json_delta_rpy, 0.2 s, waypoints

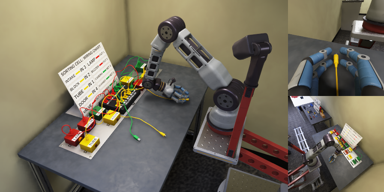R 558 -157 27, -86 -29 -42, -32 95 0, 18, tips 19 -17 146, 18 17 147, -18 17 146, -18 -17 147. Base. Camera 270 1028 930, 35 -72 -60, -91 -42 -2

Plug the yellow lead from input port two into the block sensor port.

{"arm": {"position": {"x": 0.1, "y": 0.0, "z": -1.0}, "rotation": {"roll": 0.1, "pitch": -0.2, "yaw": 0.2}, "grip": 0.08, "thumb": {"thumb_x": 0.0, "thumb_y": 3.9, "thumb_z": 0.0}, "index": {"index_x": 0.0, "index_y": -4.8, "index_z": 0.0}, "middle": {"middle_x": 0.0, "middle_y": -5.0, "middle_z": 0.0}, "ring": {"ring_x": 0.0, "ring_y": 5.0, "ring_z": 0.0}}, "base": {"forward": 0.0, "left": 0.1, "turn_left": 0.0}}
